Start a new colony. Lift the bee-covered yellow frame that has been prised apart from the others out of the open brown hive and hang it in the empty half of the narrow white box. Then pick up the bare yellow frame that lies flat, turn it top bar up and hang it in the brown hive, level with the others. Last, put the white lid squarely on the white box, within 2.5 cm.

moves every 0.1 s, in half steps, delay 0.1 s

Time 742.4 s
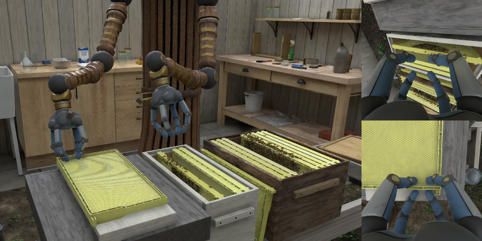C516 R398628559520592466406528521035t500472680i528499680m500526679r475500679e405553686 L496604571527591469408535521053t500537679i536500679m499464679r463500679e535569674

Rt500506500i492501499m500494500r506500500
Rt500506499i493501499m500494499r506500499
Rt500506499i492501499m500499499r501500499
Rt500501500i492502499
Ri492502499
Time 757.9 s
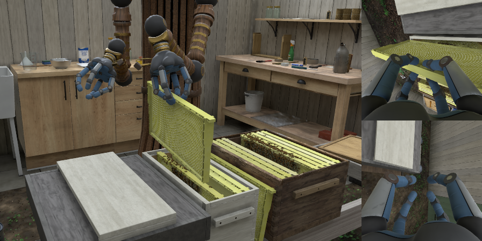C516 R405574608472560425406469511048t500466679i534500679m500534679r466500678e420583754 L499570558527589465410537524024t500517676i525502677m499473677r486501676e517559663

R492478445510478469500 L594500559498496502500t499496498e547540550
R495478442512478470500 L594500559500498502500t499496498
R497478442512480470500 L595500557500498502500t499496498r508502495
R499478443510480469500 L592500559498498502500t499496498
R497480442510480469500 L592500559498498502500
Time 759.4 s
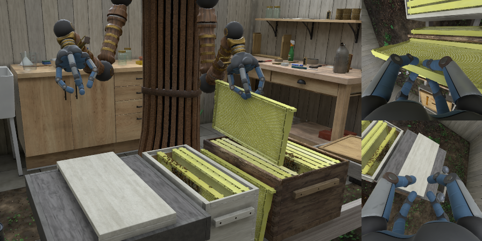C516 R405564578535572440406524474048t500466679i534500679m500534679r466500678e401568707 L576574604523589460408533520024t500517677i525502677m499473677r486500676e540581706

L586506552500500500500r507502496
L578504548
L562502539
L542500527
L524498515
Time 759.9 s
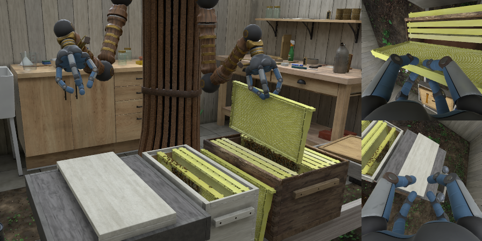C516 R405564578535572440406524474048t500466679i534500679m500534679r466500678e401568707 L597577616522589460407532520024t500517677i525502677m499473677r486500676e543582713

hold
L499496504r507501496
hold
hold
hold
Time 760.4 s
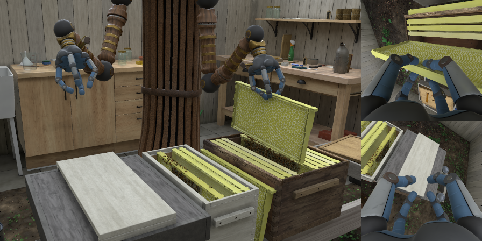C516 R405564578535572440406524474048t500466679i534500679m500534679r466500678e401568707 L599577617523589460408532520024t500517677i525502677m499473677r486500676e543582713

hold
L497496504
Lr506501497
L497496504
hold
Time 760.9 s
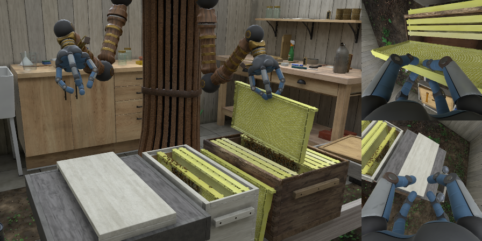C516 R405564578535572440406523474048t500466679i534500679m500534679r466500678e401568707 L599577617523589460408532520024t500517677i525502677m499473677r486500676e543582714

L498496502
L498498502
L495506503496498497500
L495518503493498495500
L493530503493500493500
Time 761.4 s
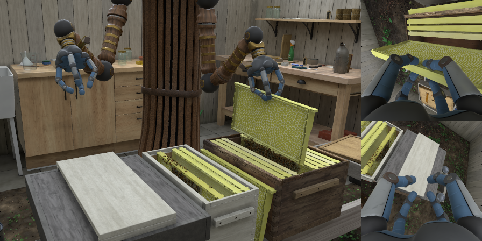C516 R405564578535572440406523474048t500466679i534500679m500534679r466500678e401568707 L598579617524588459408534519024t500517677i525502677m499473677r486500676e542582715

L493536503495500493500
L495538503
L500538502
L500532502498500500500
L497522504
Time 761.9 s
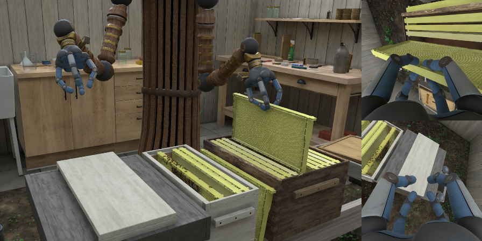C516 R405564578535572440406524474048t500466679i534500679m500534679r466500678e401568707 L598590616527586457409538518024t500517677i525502677m499473677r486500676e538583726

hold
L499498504i484490491
hold
hold
hold
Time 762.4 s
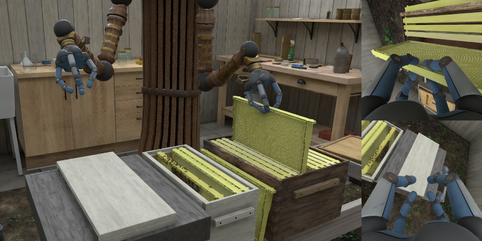C516 R405564578535572440406523474048t500466679i534500679m500534679r466500678e401568707 L598593617527586457409538518024t500517677i525502677m499473677r486500676e538583728

R499504504e496504497 L497502504e499506496
R499514504e496514497 L497512504r505502497e499516496
R498526502e498526498 L499522504e501528496
R498536502e500534498 L500532502e501536496
R500544502e500540500 L498542502m509516491e500540500
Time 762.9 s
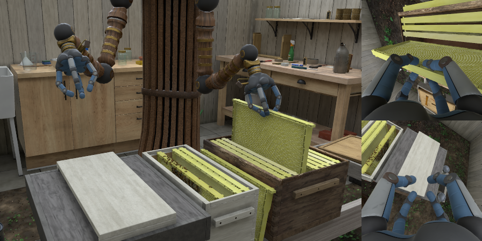C516 R405568578535572439406523474048t500466679i534500679m500534679r466500678e401571707 L598597617527586457409538518024t500517677i525502677m499473677r486500676e537587728

R499550504e502542502 L498546502t500497498e500540502
R499544504e500540500 L499540504e500540500
R499538504e498538498 L499534504r505501498e500540498
R497536504e498538498 L500534502e501540496
R500536502e499538496 L498534502e501540494
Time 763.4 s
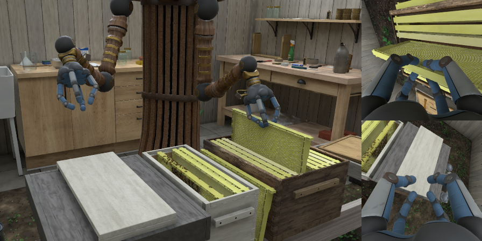C516 R405581578535572440406523474048t500466679i534500679m500534679r466500678e401582708 L598610617527586457409538518024t500517676i525502677m498474677r486500676e537598729

R500538502e499538496 L498534502i484490491e501540496
R500540502e500538498 L499536504e502540498
R497538504e500538498 L499534504e503540496
R499536504e498538498 L500534502e501540496
R500536502e498538498 L500534502e501540496
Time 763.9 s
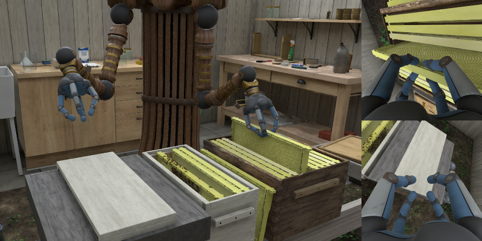C516 R405592578535572440406523474048t500466679i534500679m500534679r466500678e401594708 L598621617527586457409538518023t500517676i525502677m498474677r486500677e537609729

R498538502e499538496 L497534504e501540496
R498538502e500540498 L497534504e501540496
R499538504e500540498 L500536502e501540496
R499538504e498540498 L500536502e501540496
R500538502e498540498 L498534502e501540496
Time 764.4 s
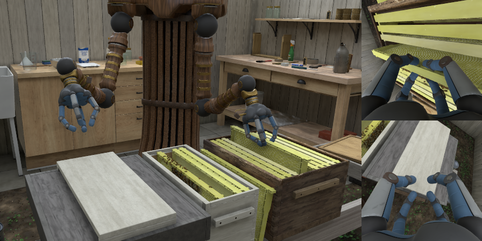C516 R405603578535572440406523474048t500466679i534500679m500534679r466500678e401605708 L598632617527586457409538518023t500517676i525502677m498474677r486500677e537620729

R500534502e499538496 L498530502e501540494
R500526502e497536493 L500524502e504540491
R498516502e497524493 L499514504e504528493
hold
hold
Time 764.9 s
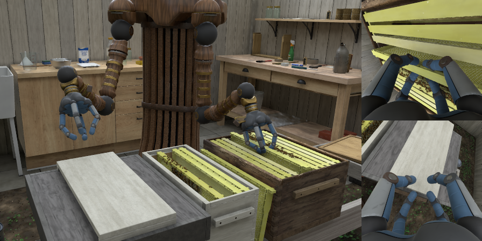C516 R405611578535572440406524474048t500466679i534500679m500534679r466500678e401615707 L598640617527586457409538518023t500517676i525502677m498474677r486500677e537630728

hold
Lt500498499
hold
L500498502
L500504502
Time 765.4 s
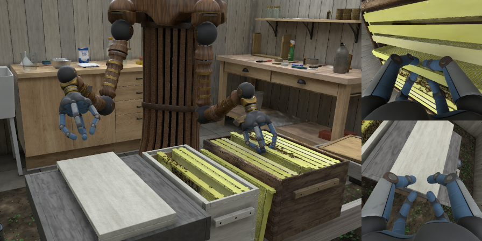C516 R405611578535572440406524474048t500466679i534500679m500534679r466500678e401614707 L598640617527586457409538518024t500517676i525502677m498474677r486500677e537630728

L502510502498500498500
L500514502
L500516502
L499516504m509516491r505502497
L499514504
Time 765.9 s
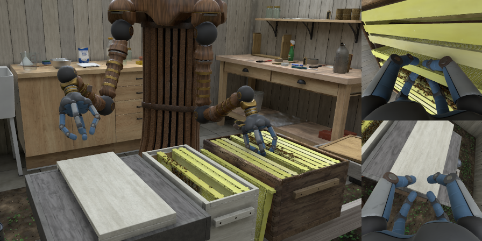C516 R405611578535572440406524474048t500466679i534500679m500534679r466500678e401614707 L598643617528585456409539517023t500516676i525502677m498474677r486500677e537630730

R500500502 L498512502
hold
hold
hold
L498508500503500496500
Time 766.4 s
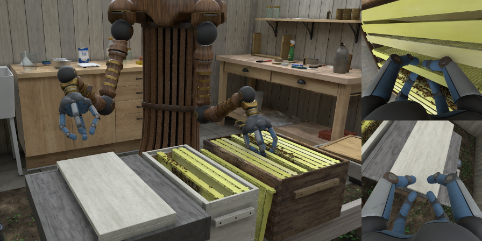C516 R405611578535572439406524474048t500466679i534500679m500534679r466500678e401614707 L598644617526586456409537518022t500515676i525502677m498473677r486500676e537630730

L498508500506500499500
L498506500508500500500
L498506500508498500500
L500504502508498500500
L498502502508498502500
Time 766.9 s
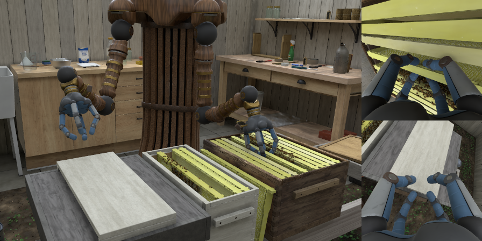C516 R405611578535572440406524474048t500466679i534500679m500534679r466500678e401614707 L598645617523589462408533520024t500517677i524502676m498474676r485500677e538630725

hold
hold
Lr507502496
hold
Rt500496499i503500500m500503500r503500501
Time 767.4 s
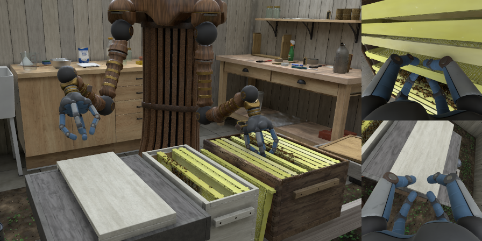C516 R405611578535572439406524474048t500466679i534500679m500534679r466500678e401614707 L598645617523590464408532521024t500518677i524502676m498474676r485500677e539630724

Rt500495499i505500500r503500500
Rt500495499i507500502r507500497
Rt500492501i507500502m500503499r507500497
Rt500491501i507500502m500503499r507500497 Li485490493
Rt500491501i507500502r507500497 Lt500496498
